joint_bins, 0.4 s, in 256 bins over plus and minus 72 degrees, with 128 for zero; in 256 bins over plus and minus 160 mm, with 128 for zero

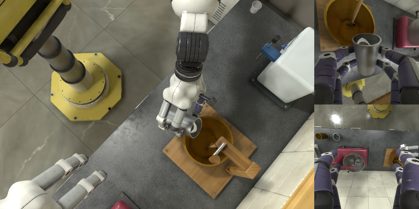R joints 152 32 -130 75 -43 104 128, 652 -400 1398, 0 0 -100, 13 99 0, 202, tips 29 -117 235, 29 116 235, -29 116 235, -29 -116 235. L joints 117 23 -114 94 -67 45 -35, 788 -20 1034, 26 -46 -85, -19 -89 42, 61, tips 30 43 234, 29 -44 234, -29 -47 234, -29 46 234. Torso joints 593. Camera 783 -186 1995, -11 18 -98, 85 53 0

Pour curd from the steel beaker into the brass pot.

128 128 128 128 128 128 128 255 128 128 128 128 128 128 128 128 128 128 128 128 123 126 133 118 139 139 120 59 128 128 128 128 128 128 128 128 128 128 128 128 128
